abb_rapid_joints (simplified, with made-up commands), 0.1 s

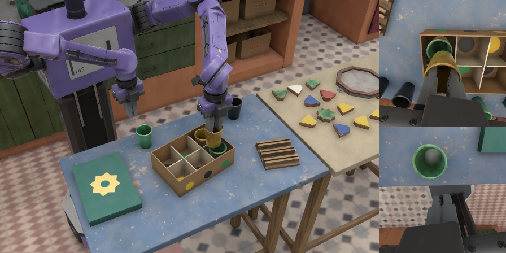R joints 133 10 63 118 105 69 -111, 329 21 117, 0 0 -100, 0 -100 0, 5. L joints 123 24 50 75 -27 -92 55, 591 173 160, 0 1 -100, -13 -99 0, 20. Torso joints 741. Base. Camera 1286 -414 1010, -60 42 -68, 59 81 -1
T_ROB_R: MoveAbsJ [133.0,10.3,62.8,118.3,105.2,69.3,-111.3], v10, fine, tool0;
T_ROB_R: g_MoveTo 4.9;
T_ROB_L: MoveAbsJ [122.8,24.4,50.1,75.2,-26.9,-92.0,55.5], v10, fine, tool0;
T_ROB_L: g_MoveTo 19.7;
Set_torso [740.7];
Set_base [0.0,0.0,0.0];

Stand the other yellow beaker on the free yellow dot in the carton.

T_ROB_R: MoveAbsJ [133.1,10.4,62.8,118.4,105.2,69.2,-111.3], v10, fine, tool0;
T_ROB_R: g_MoveTo 7.4;
T_ROB_L: MoveAbsJ [120.3,12.9,51.1,66.6,-22.2,-92.5,63.4], v500, fine, tool0;
T_ROB_L: g_MoveTo 22.3;
Set_base [0.1,0.0,0.0];
